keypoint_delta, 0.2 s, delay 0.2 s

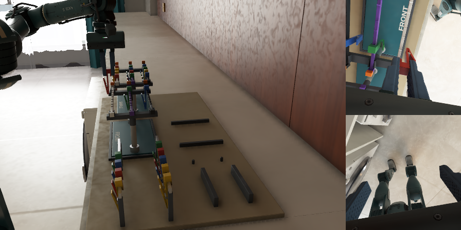R -362 223 325, 0 100 0, -58 0 -82, 110. L -204 263 1024, 1 100 -6, -99 0 -15, 14. Base. Camera 481, -1 37 93, 100 2 0

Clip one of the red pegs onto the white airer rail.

R500500500 L500542495513502518486501514 B500500500
